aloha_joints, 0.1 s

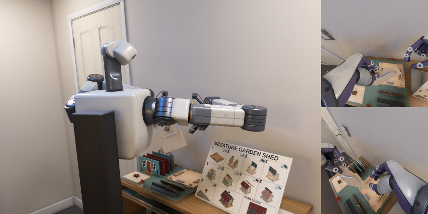R joints 59 76 -60 123 89 -51 55, 468 -204 298, -19 60 -77, 98 8 -19, 14, tips 15 32 124, 23 61 126, 6 61 125, -10 40 66, -21 39 59. L joints 110 21 -107 115 74 -58 116, 464 -67 306, -21 -43 -88, -96 -7 26, 0, tips 15 -39 124, 24 -53 126, 7 -54 125, -10 -43 56, -22 -41 51. Torso joints 841. Base. Camera -943 -630 668, 91 39 -15, 38 -92 -7
[1.912, 0.372, -1.871, 2.005, 1.294, -1.007, 2.028, 0.00, 0.015, -0.039, 0.124, 0.024, -0.053, 0.126, 0.007, -0.054, 0.125, -0.010, -0.043, 0.056, -0.022, -0.041, 0.051, 1.032, 1.324, -1.040, 2.139, 1.560, -0.896, 0.953, 0.15, 0.015, 0.032, 0.124, 0.023, 0.061, 0.126, 0.006, 0.061, 0.125, -0.010, 0.040, 0.066, -0.021, 0.039, 0.059, 0.841, 0.000, 0.000, 0.000]

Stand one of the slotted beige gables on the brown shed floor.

[1.912, 0.373, -1.870, 2.007, 1.293, -1.007, 2.029, 0.01, 0.017, -0.056, 0.118, 0.022, -0.044, 0.123, 0.006, -0.047, 0.121, -0.010, -0.043, 0.056, -0.021, -0.041, 0.051, 1.054, 1.346, -1.026, 2.159, 1.567, -0.932, 0.958, 0.15, 0.015, 0.032, 0.124, 0.023, 0.062, 0.126, 0.006, 0.062, 0.125, -0.010, 0.040, 0.065, -0.022, 0.039, 0.059, 0.841, 0.000, 0.000, 0.000]
